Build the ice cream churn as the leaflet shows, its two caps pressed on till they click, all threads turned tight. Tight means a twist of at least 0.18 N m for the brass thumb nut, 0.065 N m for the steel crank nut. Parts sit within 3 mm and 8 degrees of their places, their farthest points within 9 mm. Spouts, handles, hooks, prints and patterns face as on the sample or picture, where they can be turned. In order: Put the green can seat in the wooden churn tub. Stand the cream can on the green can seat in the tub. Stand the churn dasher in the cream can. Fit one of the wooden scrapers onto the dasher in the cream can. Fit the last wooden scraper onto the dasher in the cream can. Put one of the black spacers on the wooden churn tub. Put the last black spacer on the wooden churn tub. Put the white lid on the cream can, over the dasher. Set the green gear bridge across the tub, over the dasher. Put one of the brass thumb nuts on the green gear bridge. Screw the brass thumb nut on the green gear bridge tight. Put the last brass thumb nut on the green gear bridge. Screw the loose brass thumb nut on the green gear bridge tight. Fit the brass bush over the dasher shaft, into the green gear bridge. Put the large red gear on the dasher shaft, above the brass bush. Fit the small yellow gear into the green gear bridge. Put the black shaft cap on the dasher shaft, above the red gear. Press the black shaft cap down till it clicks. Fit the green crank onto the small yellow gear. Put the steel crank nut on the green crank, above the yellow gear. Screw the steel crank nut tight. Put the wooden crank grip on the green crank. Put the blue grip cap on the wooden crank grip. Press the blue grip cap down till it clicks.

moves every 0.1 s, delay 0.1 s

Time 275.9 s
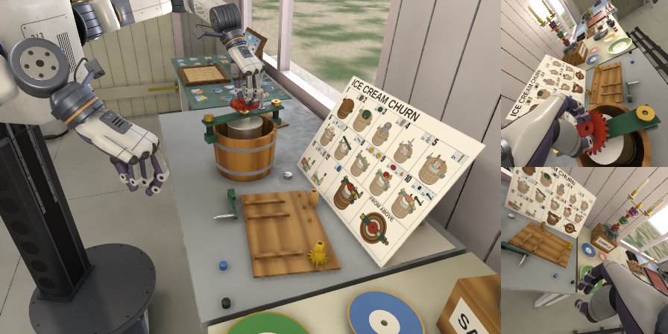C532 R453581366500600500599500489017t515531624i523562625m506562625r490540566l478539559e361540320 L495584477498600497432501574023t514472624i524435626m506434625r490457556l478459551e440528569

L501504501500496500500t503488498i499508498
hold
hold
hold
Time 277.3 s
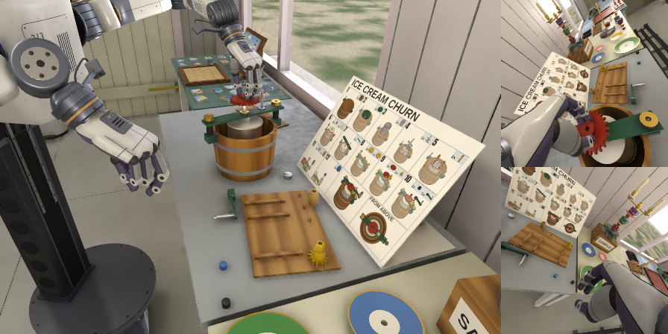C532 R454581366500600500599500489017t515531624i523562625m506562625r490540566l478539559e361540320 L495581478498600497430501571023t515473625i525435626m506434625r490457556l478459551e439525569

L500501500502497502500
L500505500
L500508500
L500511500
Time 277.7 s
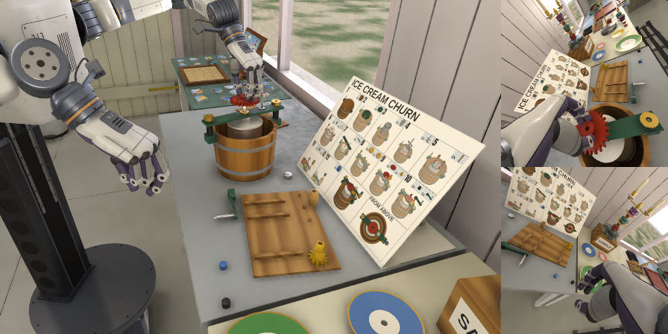C532 R454581366500600500599500489017t515531624i523562625m506562625r490540566l478539559e361540320 L495582478497600499428499569023t515473625i525435626m506434625r490457556l478459551e440525568

L500510500
hold
hold
hold
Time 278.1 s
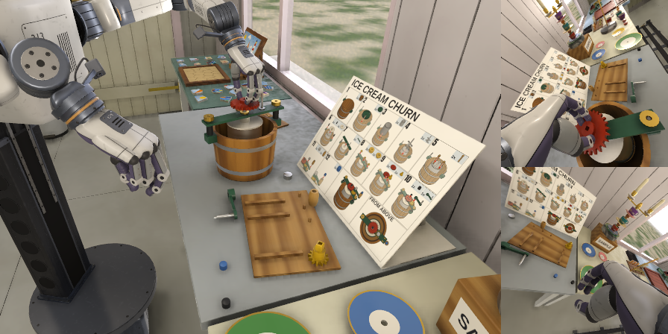C532 R453581366500600500599500489017t515531624i523562625m506562625r490540566l478539559e361540320 L495584478497600499428499569023t515472625i525435626m506434625r490457556l478459551e440526568

hold
L501504501500495500500
L501504501500490500500
L500504501500487500500
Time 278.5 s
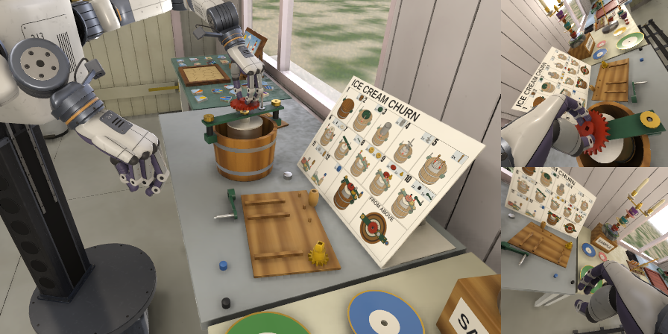C532 R453581366500600500599500489017t515531624i523562625m506562625r490540566l478539559e361540320 L495584478497600498424499565023t515472625i525435626m506434625r490457556l478459551e440526568

L499504501500487501500
L499504500500487501500
L499504499501487500500
L500504499501487500500e503495495
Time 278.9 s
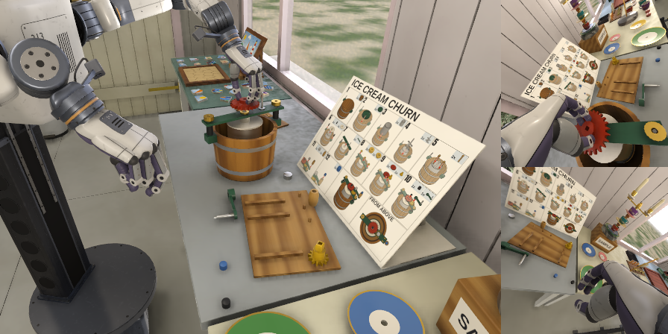C532 R453581366500600500599500489017t515531624i523562625m506562625r490540566l478539559e361540320 L495584478497600497414499552023t514472625i525435626m506434625r490457556l478459551e441525567

L501504500501487500500e503495495
L502501501500487500500e503495494
L500499501500489500500
L500499501500497500500
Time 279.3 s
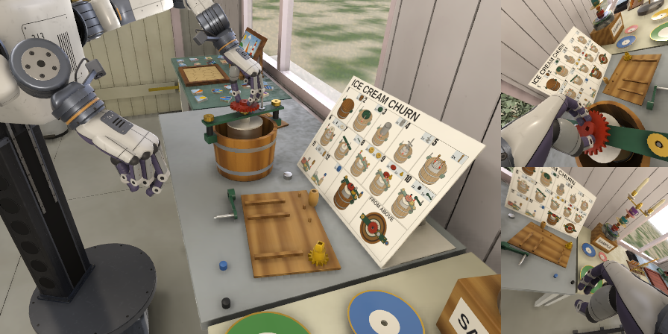C532 R454581366500600500599500489017t515531624i523562625m506562625r490540566l478539559e361540320 L495586478497600498407499537023t515473625i525435626m506434625r490457556l478459551e442524565

L500499500500505500500
L500500499500511500500
L500500499500513500500t502487496i498508497m500503499
L500500500500513500500
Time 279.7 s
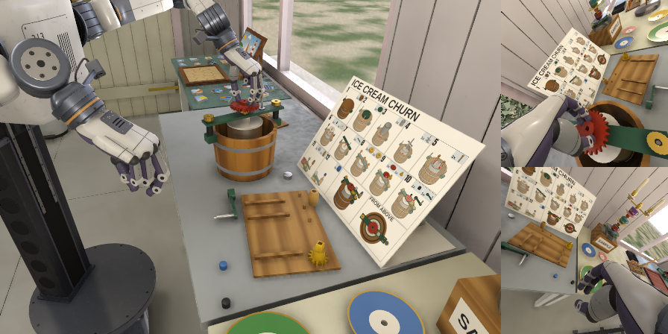C532 R454581366500600500599500489017t515531624i523562625m506562625r490540566l478539559e361540320 L495586478497600498411498546023t515473625i524435626m506434625r490457556l478459551e442524566

L501499500500513500500
L501499501500512500500
L500500501499513500500
L499500501499513500500
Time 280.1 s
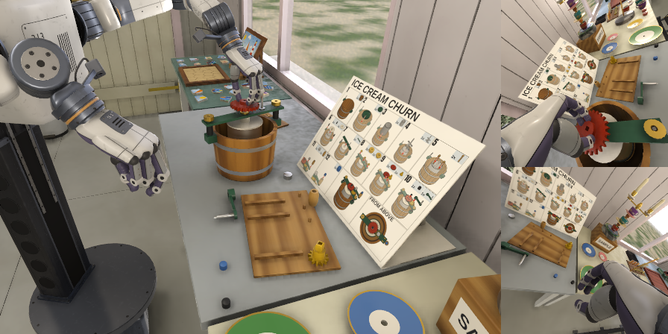C532 R454581366500600500599500489017t515531624i523562625m506562625r490540566l478539559e361540320 L495585478497600498420498560023t515473624i524435625m506434625r490457556l478459551e441526568

L499500500500513500500
L500499499500512500500e500500500
L501499498500513500500
L501500500500513500500
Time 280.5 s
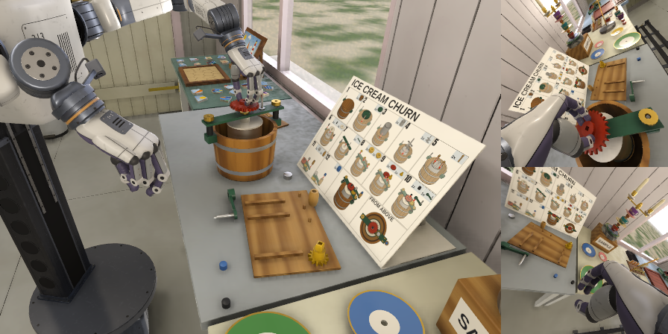C532 R454581366500600500599500489017t515531624i523562625m506562625r490540566l478539559e361540320 L495586478496600499430498571023t515472624i524435625m506434625r490457556l478459551e440527568

L501500501500513500500
L500500501500512500500
L499500500500512500500
L499500499500513500500t501488497
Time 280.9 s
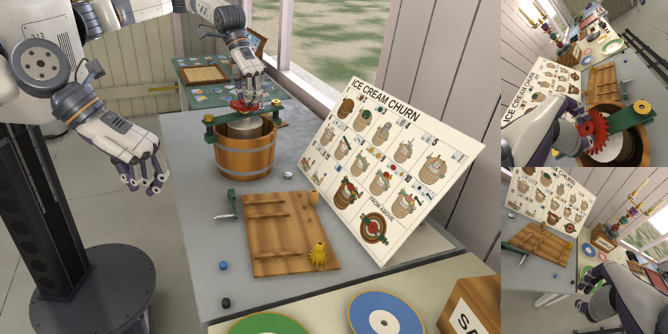C532 R454581366500600500599500489017t515531624i523562625m506562625r490540566l478539559e361540320 L495585478496600500445498583023t515472624i524435625m506434625r490457556l478459551e441529568

L500500499500513500500
L500500499500513500500
L501500500500511500500
L501500501500503500500
